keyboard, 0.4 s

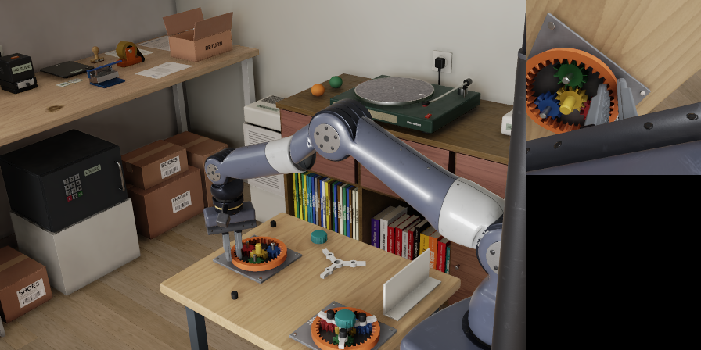R -124 844 1369, 0 100 -1, -98 0 -21, 13. Base. Camera 1670, -3 43 90, 100 7 0

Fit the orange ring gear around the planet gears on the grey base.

> a1 f5 x13
